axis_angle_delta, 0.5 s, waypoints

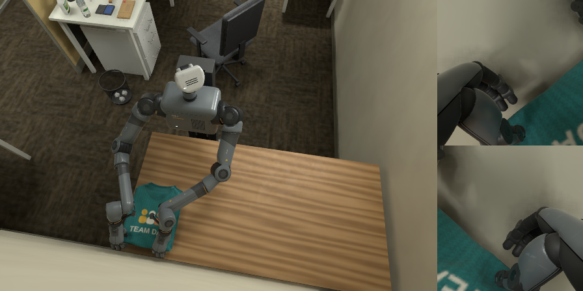R 739 -245 112, 12 2 -99, 98 13 12, 32, tips 17 22 124, 26 71 125, 6 71 125, -15 70 121. L 738 -50 110, 12 -2 -99, -98 16 -12, 32, tips 17 -22 123, 26 -71 125, 6 -71 124, -15 -70 121. Base. Camera 763 263 1557, -41 -7 -91, -16 99 0

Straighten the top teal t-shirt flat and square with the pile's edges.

right position: -0.7 0.0 1.8; rotation: -0.13 0.99 -0.01 1.3; gripper: 3.2; thumb: 0.0 0.1 0.0; index: 0.0 0.0 -0.1; middle: 0.0 0.0 0.0; ring: 0.0 0.0 0.0
left position: -0.7 0.1 1.9; rotation: 0.03 -0.09 -1.00 0.5; gripper: 3.2; thumb: 0.0 -0.1 0.0; index: 0.0 0.0 0.0; middle: 0.0 0.0 0.0; ring: 0.0 0.0 0.0
base: 0.0 0.0 0.0
